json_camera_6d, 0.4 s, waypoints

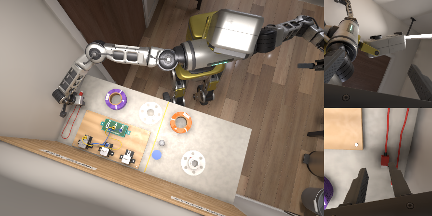R -475 -27 1153, 1 15 99, -100 -6 2, 36. L 628 -182 826, -97 5 -24, 25 8 -97, 110. Base. Camera 1187, -1 -21 -98
{"right": {"position": [-0.475, -0.027, 1.153], "rotation": [-0.060, 0.987, -0.146, -0.998, -0.058, 0.018], "gripper": 0.036}, "left": {"position": [0.628, -0.182, 0.826], "rotation": [0.032, 0.996, 0.089, 0.246, 0.078, -0.966], "gripper": 0.110}, "base": [0.000, 0.000, 0.000]}

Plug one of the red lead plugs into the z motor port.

{"right": {"position": [-0.483, -0.022, 1.172], "rotation": [-0.077, 0.997, 0.010, -0.997, -0.077, 0.031], "gripper": 0.030}, "left": {"position": [0.628, -0.182, 0.826], "rotation": [0.032, 0.996, 0.089, 0.246, 0.079, -0.966], "gripper": 0.110}, "base": [0.000, 0.000, 0.000]}
